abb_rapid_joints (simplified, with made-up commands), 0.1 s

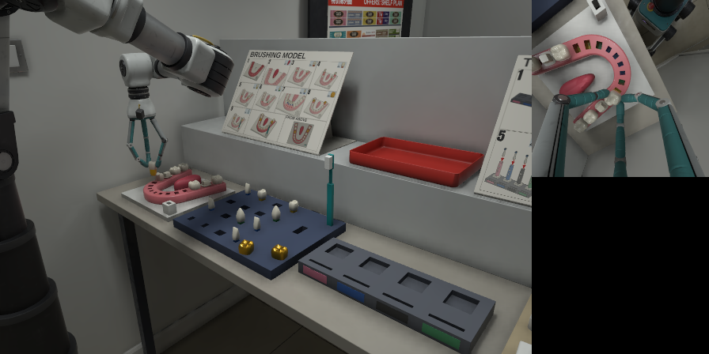R joints 60 18 -73 80 -119 92 142, 513 20 86, -1 -1 -100, -8 100 -1, 16, tips 0 -29 201, 7 3 199, -6 3 199. Torso joints 500. Base. Camera -445 -721 466, 88 32 -36, 33 -94 -3
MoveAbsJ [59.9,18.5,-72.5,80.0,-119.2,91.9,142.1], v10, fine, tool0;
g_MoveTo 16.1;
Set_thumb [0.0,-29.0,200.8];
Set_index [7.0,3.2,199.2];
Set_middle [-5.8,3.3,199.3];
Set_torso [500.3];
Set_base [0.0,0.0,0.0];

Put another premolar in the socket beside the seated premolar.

MoveAbsJ [58.1,17.3,-72.3,77.6,-121.3,89.7,147.0], v150, fine, tool0;
g_MoveTo 1.6;
Set_thumb [0.0,-22.2,199.8];
Set_index [2.2,-2.7,196.9];
Set_middle [-2.2,-0.5,197.7];
Set_base [0.0,0.1,0.0];
